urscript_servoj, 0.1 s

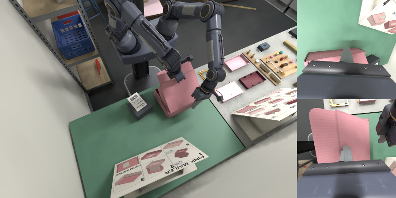R joints -25 41 -8 87 6 53 -75, 504 -3 1022, 0 34 -94, 100 0 0, 0. L joints -5 63 8 58 -2 48 10, 664 17 939, 17 -45 -88, -1 -89 45, 0. Torso joints 563. Base. Camera 886 -354 1754, -42 17 -89, 43 90 -3
servoj([-0.4357, 0.7070, -0.1432, 1.5150, 0.1120, 0.9247, -1.3151]) # right
rq_move(255) # right
servoj([-0.0940, 1.1082, 0.1323, 1.0050, -0.0358, 0.8411, 0.1661]) # left
rq_move(255) # left
set_torso([0.563])
set_base([0.000, 0.000, 0.0000])

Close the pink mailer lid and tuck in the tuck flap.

servoj([-0.4230, 0.7131, -0.1316, 1.6118, 0.1144, 0.8248, -1.3358]) # right
servoj([-0.0939, 1.1087, 0.1323, 1.0040, -0.0357, 0.8417, 0.1661]) # left
set_base([0.000, 0.000, 0.0001])
